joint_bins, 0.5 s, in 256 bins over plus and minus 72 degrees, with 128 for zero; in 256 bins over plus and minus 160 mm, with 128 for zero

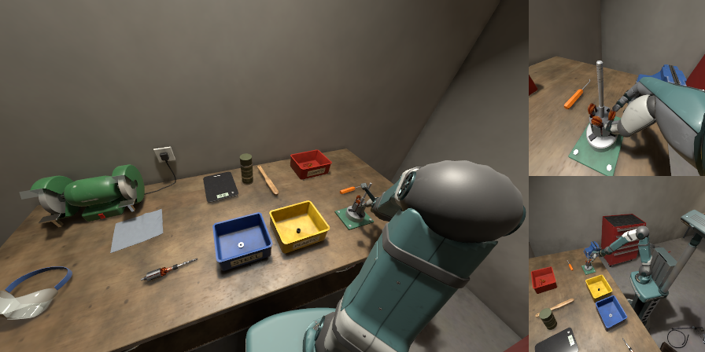R joints 41 14 128 -11 50, 485 -324 1021, 57 12 -82, 19 -98 -1, 12, tips 15 28 125, 15 67 126, 6 43 74. Torso joints 635. Base. Camera 25 164 1597, 77 -8 -64, -10 -99 0

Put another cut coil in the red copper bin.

128 128 128 128 128 0 129 137 126 129 117 126 128 128 128 128 128 128 128
